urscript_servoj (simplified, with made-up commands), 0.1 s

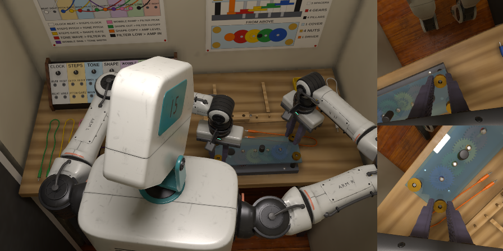R joints 108 66 -107 106 -84 87 86, 435 -348 94, 0 0 -100, 75 67 0, 26. L joints 96 -6 -91 93 96 -88 -87, 327 -111 94, 0 0 -100, 11 99 0, 25. Torso joints 364. Base. Camera -299 -128 1178, 56 10 -82, 13 -99 -3
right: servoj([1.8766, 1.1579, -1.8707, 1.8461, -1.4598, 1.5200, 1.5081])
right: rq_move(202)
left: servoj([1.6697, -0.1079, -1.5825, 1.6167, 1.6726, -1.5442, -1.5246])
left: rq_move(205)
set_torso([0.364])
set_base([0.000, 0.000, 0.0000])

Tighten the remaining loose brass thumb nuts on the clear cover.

right: servoj([1.8952, 1.1549, -1.8961, 1.8447, -1.4546, 1.5103, 1.9771])
right: rq_move(255)
left: servoj([1.6506, -0.1075, -1.5680, 1.6125, 1.6539, -1.5639, -1.9938])
left: rq_move(255)
set_base([0.000, 0.000, -0.0001])
